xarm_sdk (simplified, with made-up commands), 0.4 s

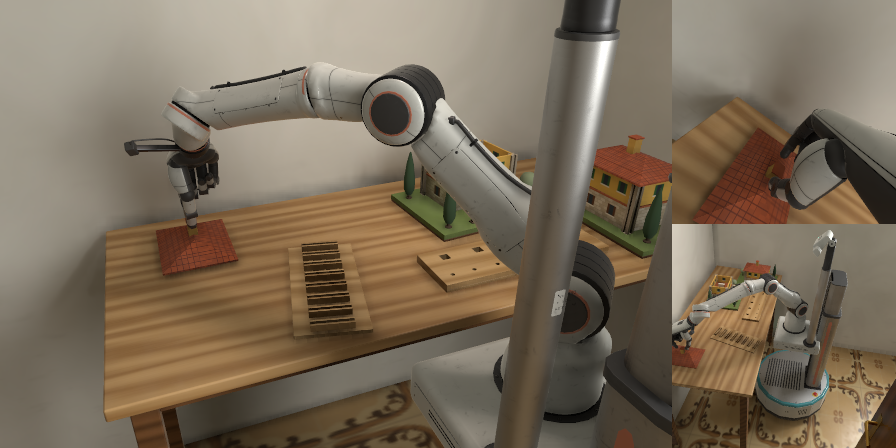R 687 478 86, 0 1 -100, 100 1 0, 22, tips 21 36 176, 21 97 178, 9 62 105, -14 57 94, -30 56 85. Base. Camera -460 531 621, 84 -29 -46, -34 -94 -3
arm.set_servo_cartesian([687.2, 478.1, 85.8, 180.0, -0.4, 90.6])
arm.set_gripper_position(139)
arm.move_thumb(21.3, 35.7, 176.3)
arm.move_index(21.5, 97.0, 177.8)
arm.move_middle(8.8, 61.6, 105.1)
arm.move_ring(-14.0, 56.8, 94.0)
arm.move_little(-30.2, 55.8, 84.7)
base.move(0.0, 0.0, 0.0)

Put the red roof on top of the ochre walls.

arm.set_servo_cartesian([686.8, 477.9, 73.5, 180.0, -0.5, 90.6])
arm.set_gripper_position(141)
arm.move_thumb(21.4, 35.4, 176.3)
arm.move_index(21.0, 97.3, 177.8)
arm.move_middle(8.7, 61.5, 105.2)
arm.move_ring(-14.0, 56.8, 94.1)
arm.move_little(-29.9, 55.8, 84.8)
base.move(0.1, 0.0, 0.0)
